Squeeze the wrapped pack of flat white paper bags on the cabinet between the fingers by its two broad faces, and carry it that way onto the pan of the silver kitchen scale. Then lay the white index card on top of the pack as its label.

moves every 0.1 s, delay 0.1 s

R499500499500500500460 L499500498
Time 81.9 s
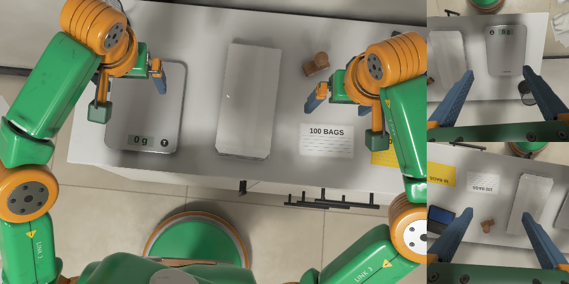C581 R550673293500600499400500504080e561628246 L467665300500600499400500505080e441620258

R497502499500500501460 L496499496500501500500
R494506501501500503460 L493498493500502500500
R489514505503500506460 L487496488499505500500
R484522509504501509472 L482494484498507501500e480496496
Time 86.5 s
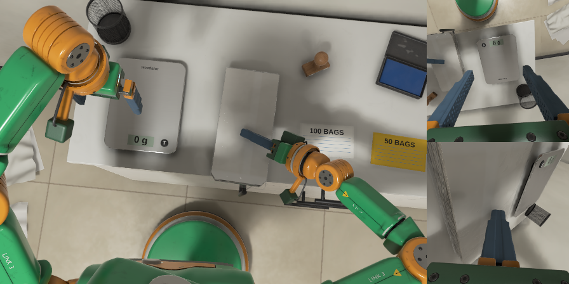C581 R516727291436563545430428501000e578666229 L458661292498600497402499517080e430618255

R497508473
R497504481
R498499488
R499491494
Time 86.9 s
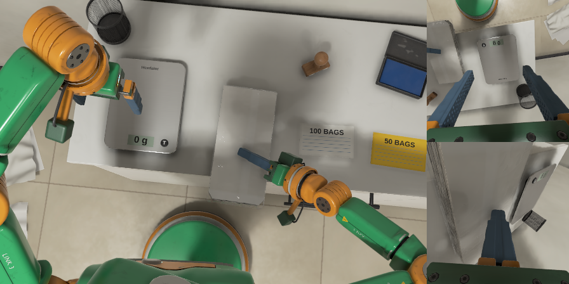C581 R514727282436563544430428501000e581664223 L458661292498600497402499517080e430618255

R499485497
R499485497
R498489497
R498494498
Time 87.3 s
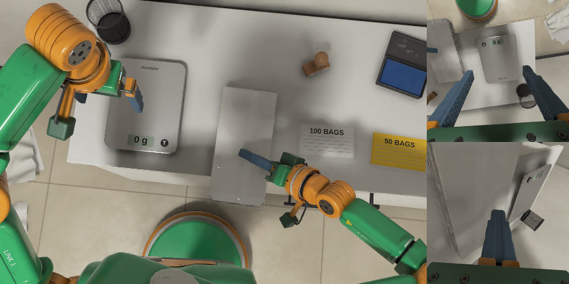C581 R514722281437564543430429502000e581662220 L458661293498600497402498517080e430617255

hold
R499500500
hold
hold
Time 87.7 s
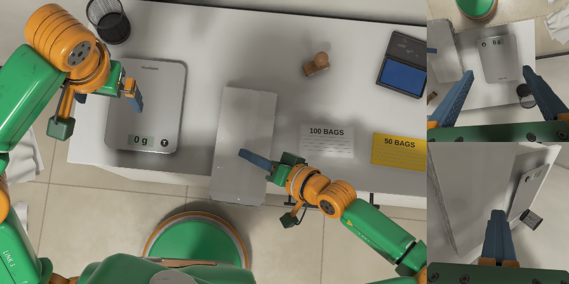C581 R514721281436564543430429502000e581661220 L458661293498600497402498517080e430617255

R497499498501500501500
R495498498503501503500
R492495498505502505500
R489493497506503508500
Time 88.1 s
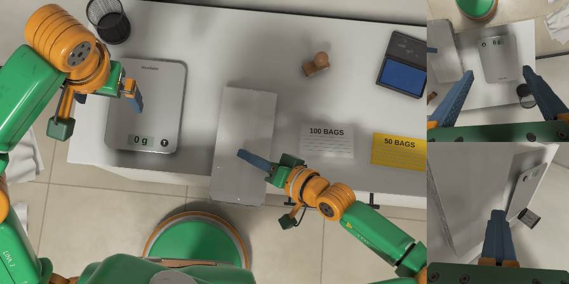C581 R513721281435561546432427501000e581661220 L458661293498600497402498517080e430617255

R486492495508503510500
R486491494508503512500
R485490492508504512500
R487490490508505512500
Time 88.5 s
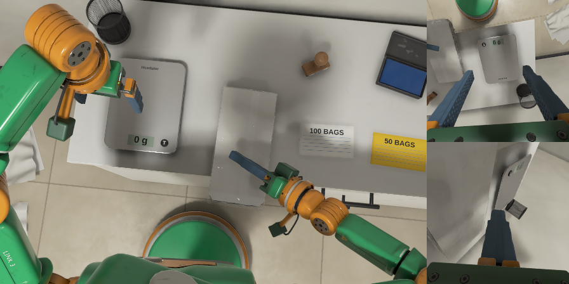C581 R508717279430545555443418495000e581662218 L458661293498600497402498517080e430617255

R489491489508505512500
R490491487507505512500
R491491485506505512500
R492491483506505511500e499511496
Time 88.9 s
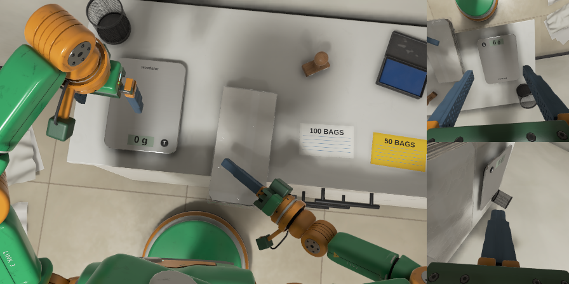C581 R505714275428529563456411490000e581664218 L458661293498600497402498517080e430617255

R494491482505506511500
R495491480504506511500
R497492479504506511500
R498494479503507511500
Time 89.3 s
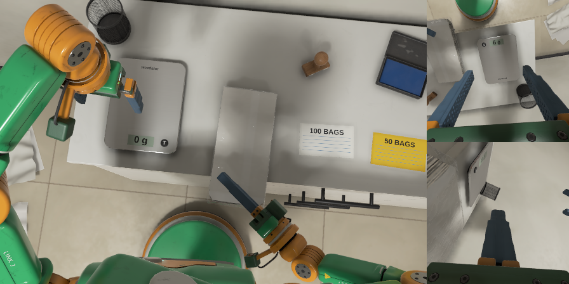C581 R502710268431513571469406487000e580669216 L458661293498600497402498517080e430617255

R499496478503508511500
R500497477502508510500
R502498477501509510500
R503500477501510510500
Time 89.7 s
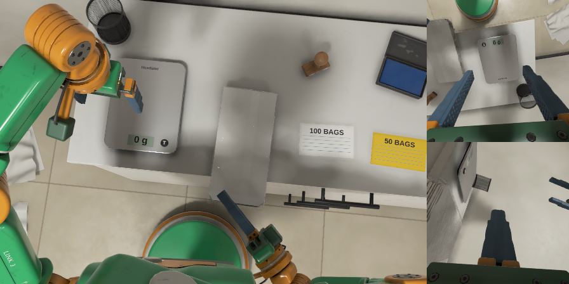C581 R502708259439499579482403485000e578677215 L458661293498600497402498517080e430618255

R504504477500511509500
R506507478499512509540
R508511480499514508540e480528490
R508516483498516507540
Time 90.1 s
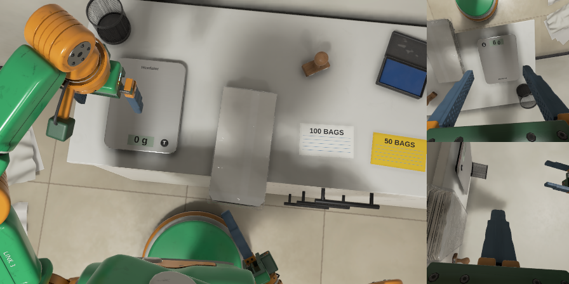C581 R505709250453492588494401487000e573687211 L458661293498600497402498517080e430618255

R509521488497517506540e475525481
R509526493496518505540e475520476
R510531499495519503500e474516475
R510535505494519502500e473514478
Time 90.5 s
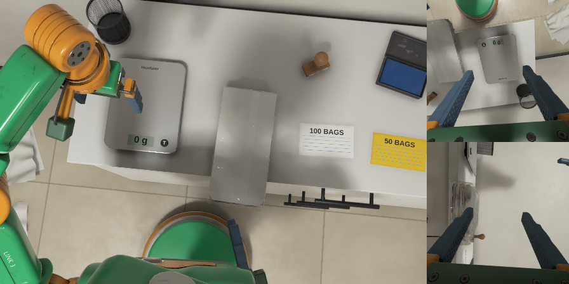C581 R508717244477491597500400491079e562698204 L458661293498600497402498517080e431618255

R509534508494517501500e474511481
R507531509494514500500e476509485
R505524507495510499500e482506489
R503515504497506499500e488504494
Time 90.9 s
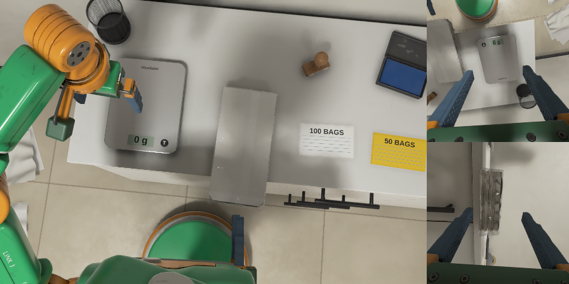C581 R512731247502497600501400497079e551703196 L458661293498600497402498517080e431618255

R502507501498503500500e495501497
hold
hold
R499500499
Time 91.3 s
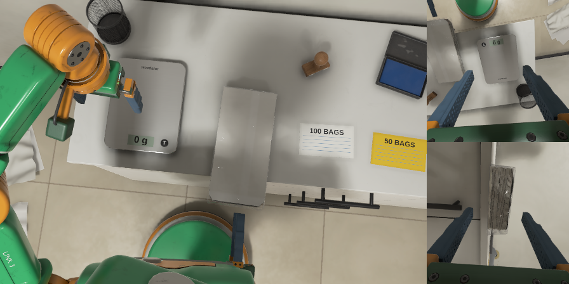C581 R513735248508500600500400500079e548704194 L458661293498600497402499517080e430617255

R499500500
R499499502
R499499504
R499498509
R500497514
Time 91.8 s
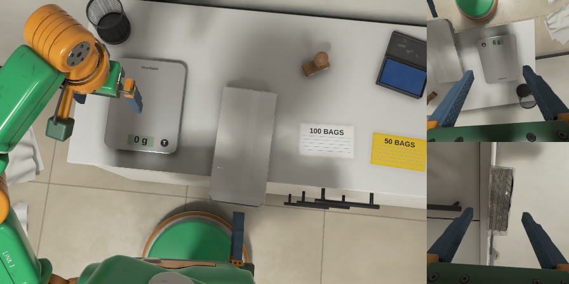C581 R513735249508500600500400500079e548704195 L458661293498600497402499517080e430618255

R501498518
R501498520
R500499519
R500500515
